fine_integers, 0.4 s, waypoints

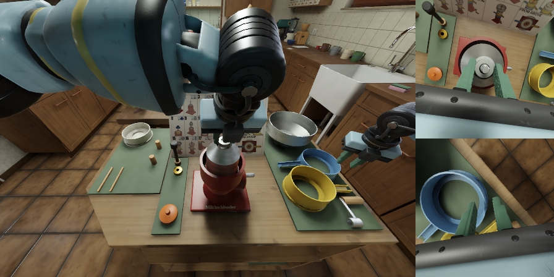R 522 -503 891, 15 -10 -98, -50 -86 1, 28. L 464 -42 1058, 40 1 -92, 2 -100 0, 31. Base. Head 0 42. Camera 208 0 1287, 74 0 -67, 0 -100 0
52234,-50261,89077,29701,-8017,2674,2831,46386,-4244,105821,-30708,-269,-6418,3102,0,0,0,-13,7315

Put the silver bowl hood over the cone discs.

52252,-50271,89063,29702,-8017,2670,2831,46389,-4272,105629,-30620,-238,-6393,4602,-7,-1,0,-13,7313
